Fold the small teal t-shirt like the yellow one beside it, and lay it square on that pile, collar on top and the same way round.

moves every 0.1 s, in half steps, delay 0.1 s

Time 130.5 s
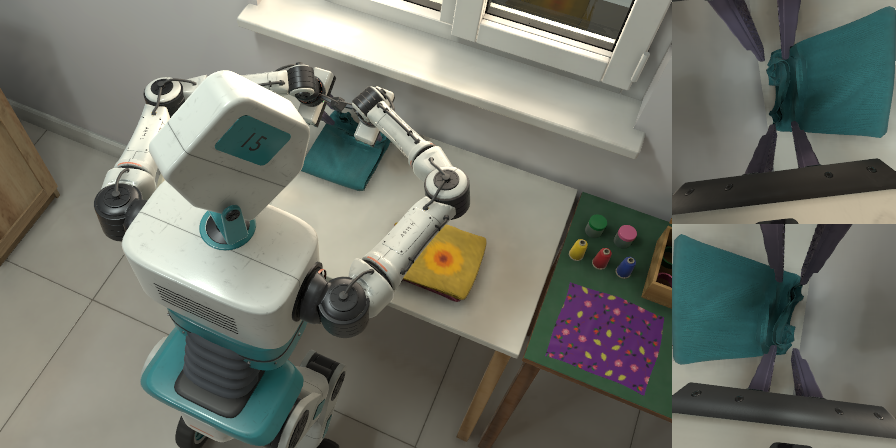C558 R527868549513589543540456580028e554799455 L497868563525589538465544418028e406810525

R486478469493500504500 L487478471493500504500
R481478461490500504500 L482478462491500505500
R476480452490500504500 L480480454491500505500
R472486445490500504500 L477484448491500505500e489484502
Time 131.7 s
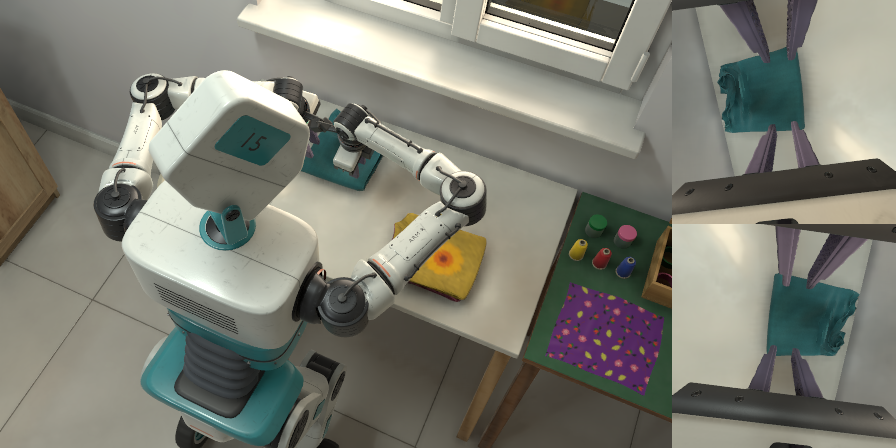C558 R512867518506597524543475587028e561793448 L484867533515597520460524411028e399808526

R492528483493498504500 L491530484494502503500
R495526488494500503500 L496526490494502503500
R497518494 L499516496
hold
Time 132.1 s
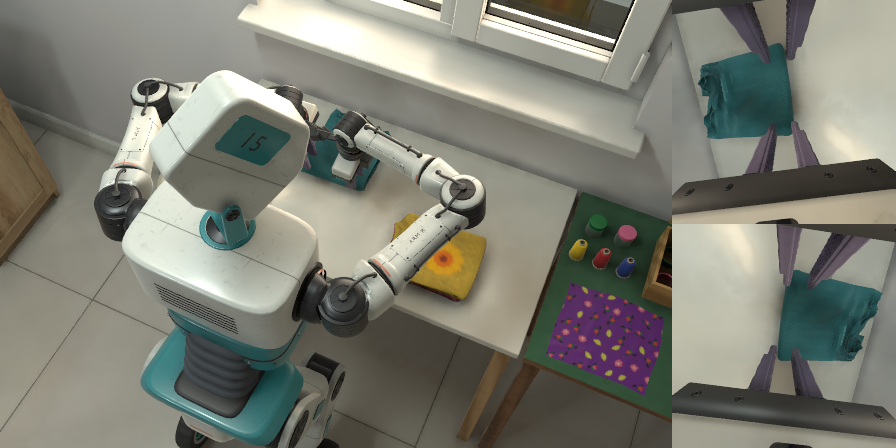C558 R510873514504598520543481588028e561797449 L482873530513598515459519411028e399811526

L500502500
hold
hold
R501504501497500503500 L500502500497500503500
R501508501494500503500 L500506500494500503500
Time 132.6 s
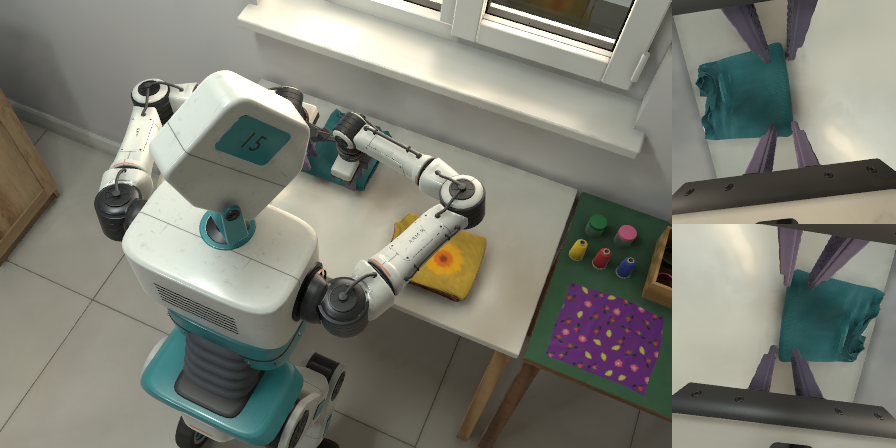C558 R510873514504598520543481588028e561797449 L482873530513598515459519411028e399812525

R501512504493498504500 L501512501493500504500
R501514504490498504500 L500516503490500504500e510500499
R501518504488500505500 L500518503488500505500
R501520504487500506500 L500518503488502505500
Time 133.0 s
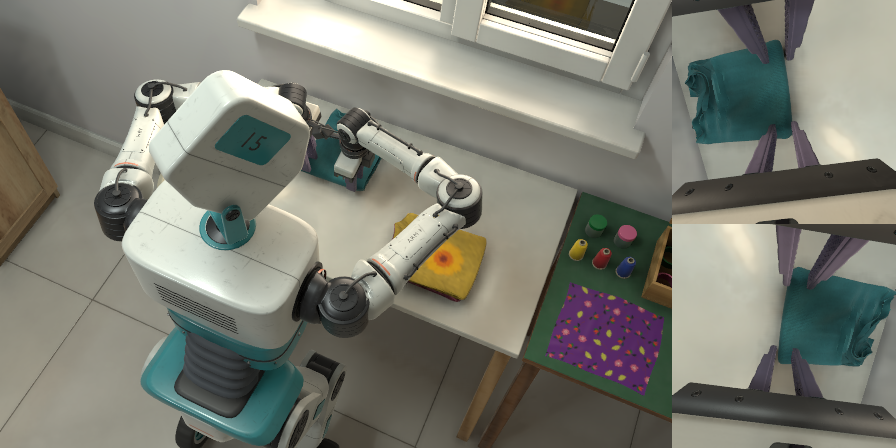C558 R510876515501599513542488590028e560799450 L482876530510599508459512410028e400812525

R503522503490500507500 L500522500488502505500
R501520501491500505500 L500520500488500505500
R500518500493500504500 L500518500491500505500
R501514501494500503500 L500514500494500503500
